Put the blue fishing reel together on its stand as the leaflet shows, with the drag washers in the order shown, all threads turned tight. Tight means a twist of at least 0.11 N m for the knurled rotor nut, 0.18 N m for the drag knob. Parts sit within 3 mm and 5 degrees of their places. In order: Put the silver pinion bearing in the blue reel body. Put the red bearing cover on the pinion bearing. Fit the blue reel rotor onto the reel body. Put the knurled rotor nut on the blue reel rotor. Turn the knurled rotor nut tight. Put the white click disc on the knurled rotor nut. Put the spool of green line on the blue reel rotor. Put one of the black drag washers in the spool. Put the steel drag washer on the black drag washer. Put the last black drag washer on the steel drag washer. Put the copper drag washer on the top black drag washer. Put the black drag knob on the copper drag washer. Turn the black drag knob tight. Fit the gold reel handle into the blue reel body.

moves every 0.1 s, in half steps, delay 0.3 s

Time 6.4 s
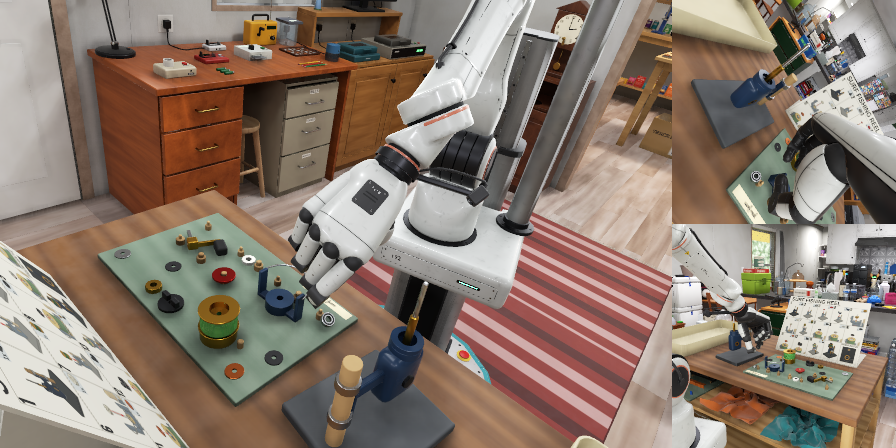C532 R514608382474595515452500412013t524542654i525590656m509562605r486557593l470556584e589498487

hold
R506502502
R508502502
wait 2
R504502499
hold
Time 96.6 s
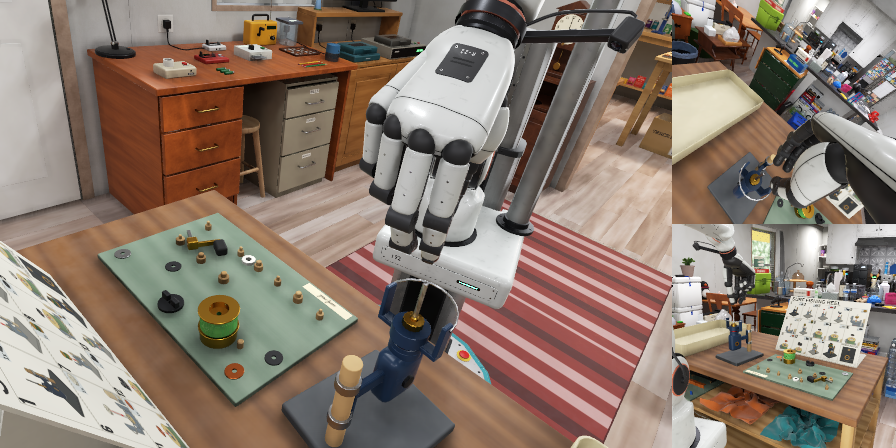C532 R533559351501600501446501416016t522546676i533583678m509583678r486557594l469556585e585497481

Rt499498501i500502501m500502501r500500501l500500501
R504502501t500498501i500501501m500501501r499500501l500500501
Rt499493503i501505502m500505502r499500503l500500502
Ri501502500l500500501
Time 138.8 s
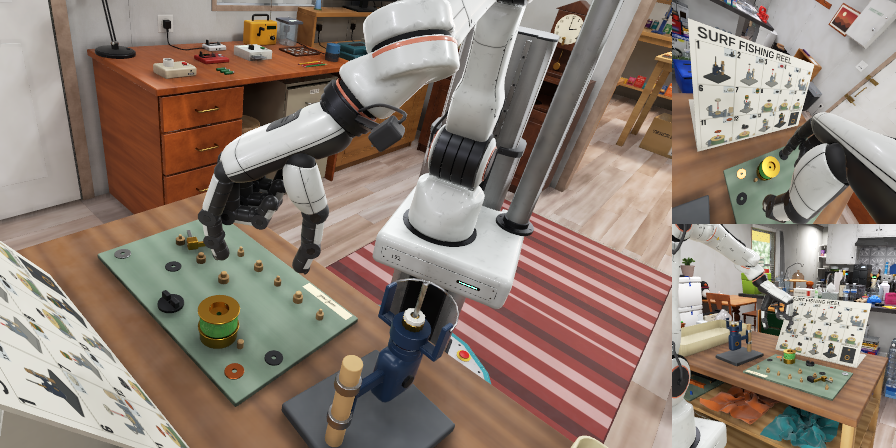C532 R488585369502600497401502510052t522516677i521617678m509562606r486557594l470555584e576499463

R490540508
R499524504
Ri500501500
R504500501501500502500
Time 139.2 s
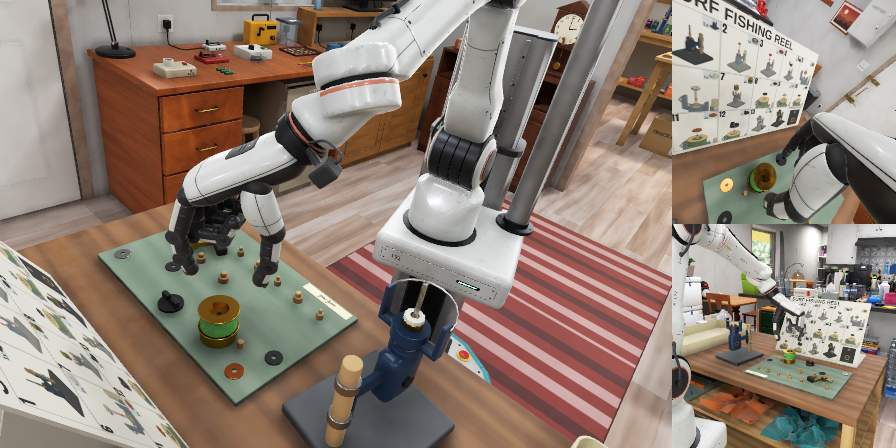C532 R478597374501600499401501510047t522519677i522613678m508561605r486557594l470555585e571500459

hold
hold
hold
R502512499
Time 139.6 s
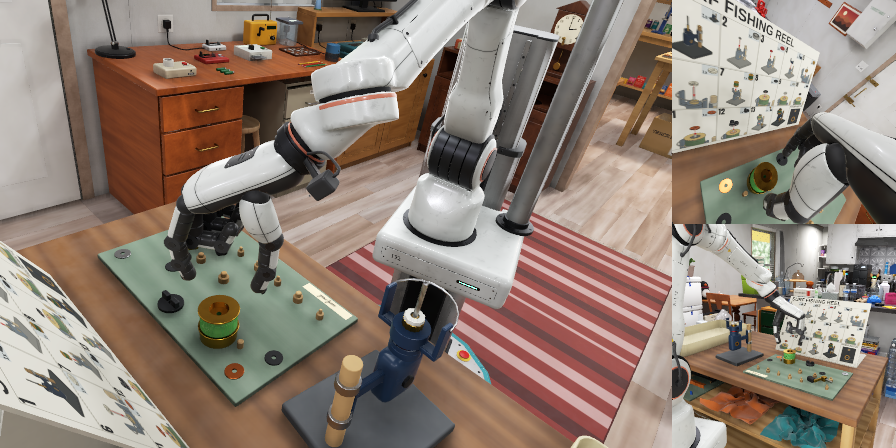C532 R478599374500600500400500510048t522518677i521614678m508561605r486557594l470555585e571500459

R501526496
R500538494
R500542494
R501540496
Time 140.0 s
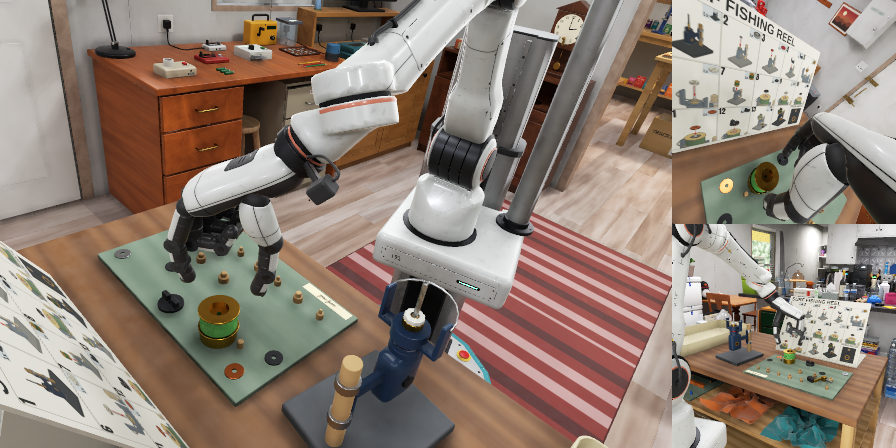C532 R478600374500600500401500510048t522518677i521614678m508561605r486557594l470555585e570500458

R502536499
R502528501
R504518501
R503510503
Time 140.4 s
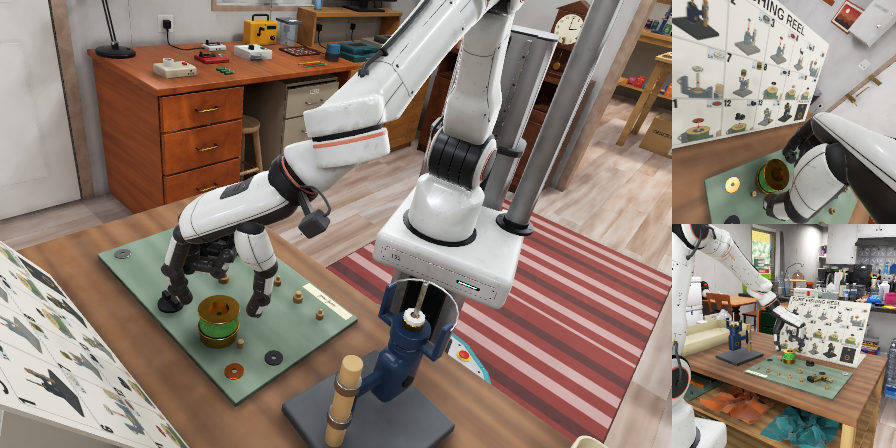C532 R477609372500600500400500510048t522518677i521614678m508561605r486557594l470555585e568502454

hold
hold
hold
Rt500505500i500495500
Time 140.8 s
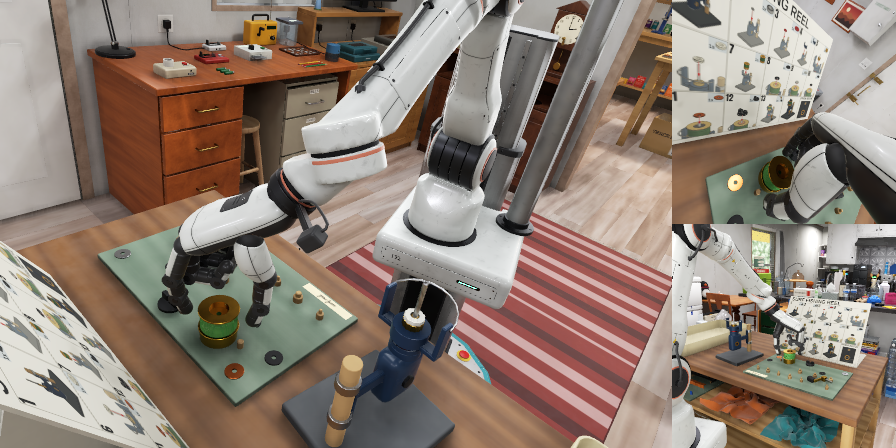C532 R477613372500600500401500510048t522518677i521614678m508561605r486557594l470555585e567502453

hold
Rt500505500i500495500
Rt500504500i500495500
Rt500504500i500495500
Rt500504500i500495500
Rt500505500i500495500
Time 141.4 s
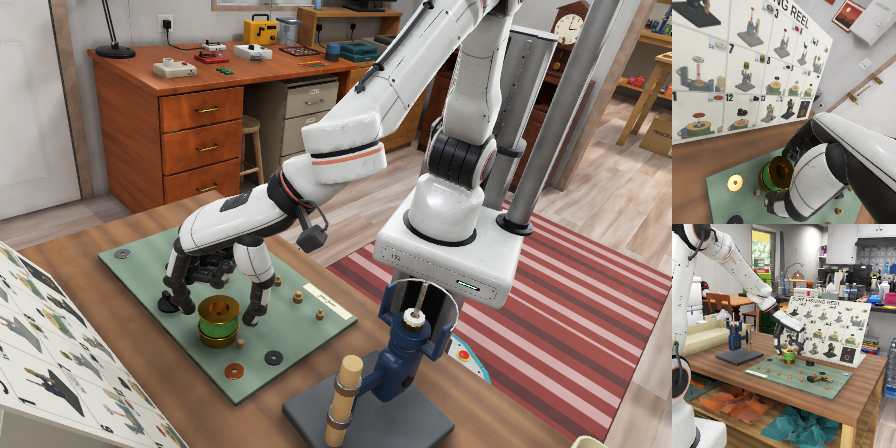C532 R477612372500600500400500510041t522523677i522609678m508561605r486557594l470555585e567502453

Rt499505500i499494500
Rt499506500i499494500
Rt500506500i500494500
Rt500501500i500493500
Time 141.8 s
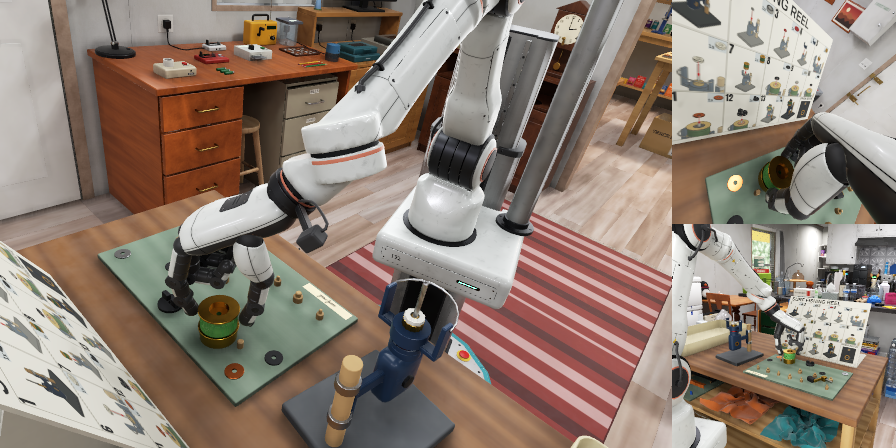C532 R477612372500600500400500510033t522528677i522604678m508561605r486557594l470555585e567502453

Rt500503499i500495499m500501500r500500499l500500499
Rt501508498i501492498m501501497r500501496l501501497
Rt501513497i501490497m501500495r500500496l501501496
Rt501511498r500500496l501501496
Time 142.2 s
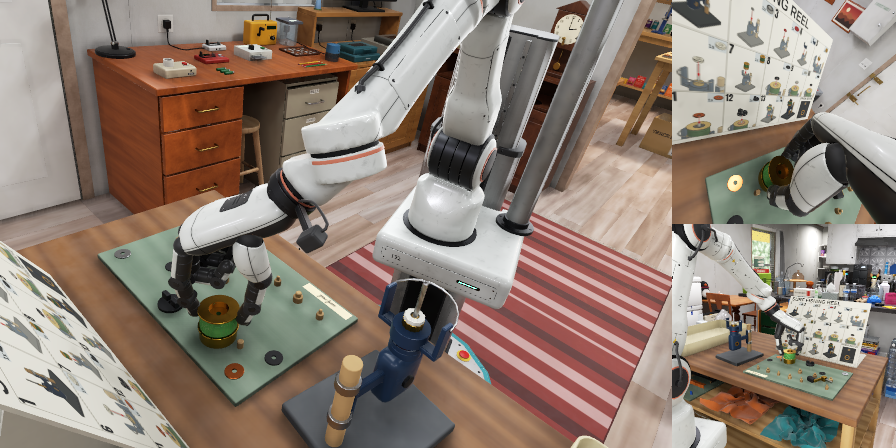C532 R477612372500600500400500510027t521531677i521599679m508561605r486557594l470555585e567502453

Ri501489498m500500495r500500496l501501496
Rm500500496r500500496
Rm500500496r500501496l500501497
Rt500510498m500500496r500501496l500501497
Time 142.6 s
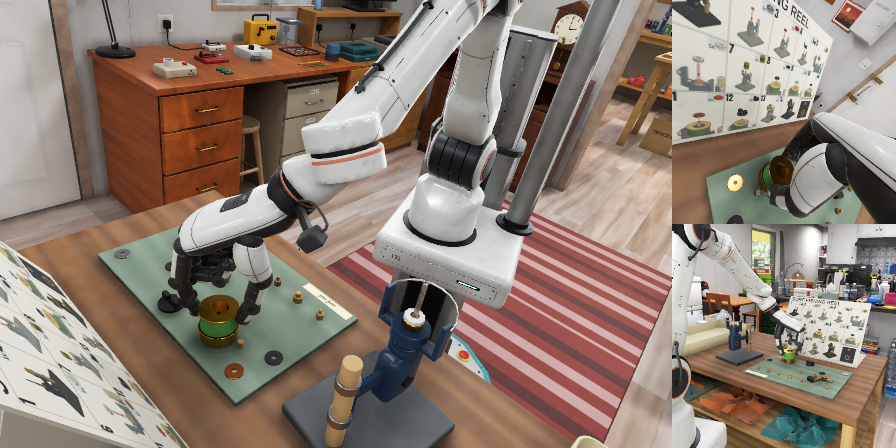C532 R477613372500600500400500510025t522534676i521598678m509562600r486557589l470557580e567502453

R504492501m500500496r499501496l500501497
R504480501m500500496r499501496l500501497
R504464501m500501496l500501497
R506448500r500502498
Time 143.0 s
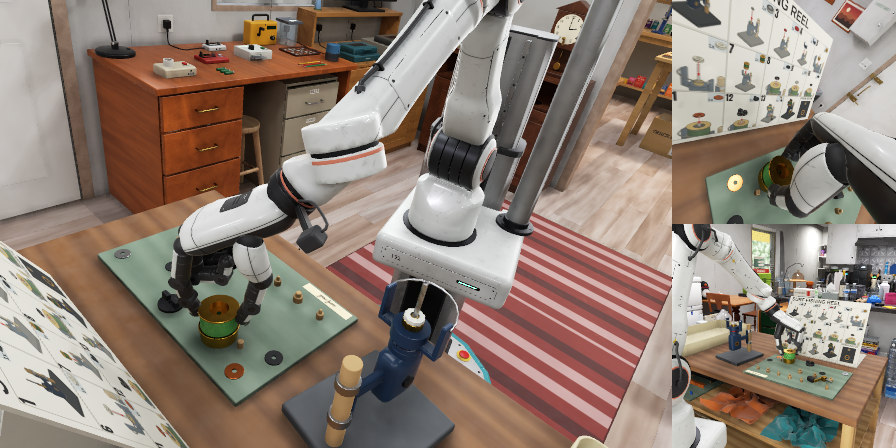C532 R477612372500600500400500510025t522534676i521598678m509562595r486558584l470558576e567502453

R518434497
R538424492m500501499r500502498l500500499
R557420489
R571418484
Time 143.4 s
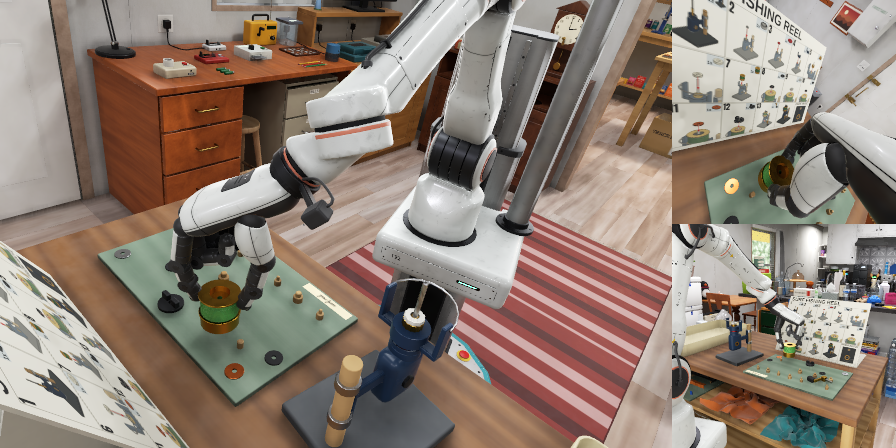C532 R478603372500600500401500510025t521534676i521598678m510563590r486559581l469559573e569501455

R576418479501500498500
R579420478
R580420481
R580422481
